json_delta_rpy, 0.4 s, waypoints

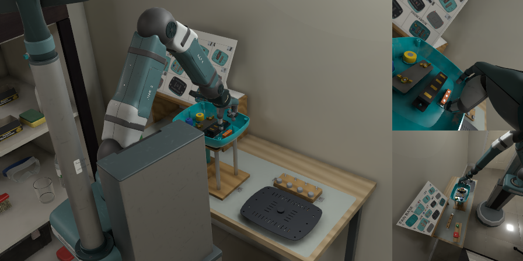R 209 -525 291, 8 0 -100, 13 -99 1, 37, tips 15 11 124, 15 81 125, 7 44 68. Base. Camera -833 469 1194, 65 -53 -54, -66 -74 -7

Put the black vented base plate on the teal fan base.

{"arm": {"position": {"x": 0.0, "y": -0.2, "z": 11.6}, "rotation": {"roll": 0.1, "pitch": 0.1, "yaw": 0.0}, "thumb": {"thumb_x": 0.0, "thumb_y": 1.1, "thumb_z": 0.0}, "index": {"index_x": 0.0, "index_y": 1.1, "index_z": 0.0}, "middle": {"middle_x": -1.0, "middle_y": -0.6, "middle_z": 5.9}}, "base": {"forward": 0.1, "left": 0.0, "turn_left": 0.0}}
